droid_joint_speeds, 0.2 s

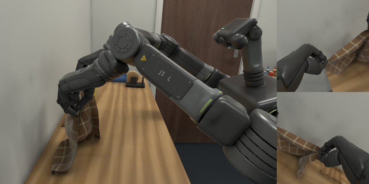R joints 139 16 -99 72 -95 64 -122, 693 -7 1002, 16 16 -97, 98 9 18, 0, tips 16 41 123, 23 55 125, 5 54 124, -10 43 56, -22 42 51. L joints 129 41 -82 81 79 -72 41, 691 197 1001, 17 -15 -97, -98 6 -18, 0, tips 15 -47 121, 24 -50 124, 5 -46 121, -10 -43 56, -22 -42 51. Torso joints 97. Base. Camera 578 722 1231, -8 -95 -32, -100 7 6

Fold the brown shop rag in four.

[-0.02, 0.20, -0.04, 0.54, -0.06, 0.03, 0.31, 1.00, 0.000, 0.000, 0.000, 0.000, 0.000, 0.000, 0.000, 0.000, 0.000, 0.000, 0.000, 0.000, 0.000, 0.000, 0.000, -0.09, 0.23, -0.01, 0.50, -0.03, -0.09, 0.26, 1.00, 0.000, 0.000, 0.000, 0.000, 0.000, 0.000, 0.000, 0.000, 0.000, 0.000, 0.000, 0.000, 0.000, 0.000, 0.000, -0.002, 0.000, 0.000, 0.00]
